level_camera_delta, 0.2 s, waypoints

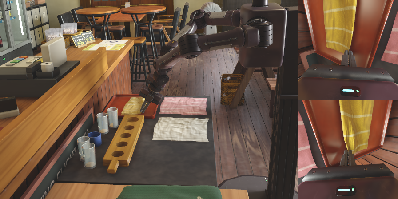R -38 716 1964, -49 87 7, -86 -50 12, 2. L -68 717 1744, -49 87 7, 86 50 -12, 2. Base. Camera 744, -2 35 94, 100 5 0

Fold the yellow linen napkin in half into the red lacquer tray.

R499500500500500500498 L499500499500500500498
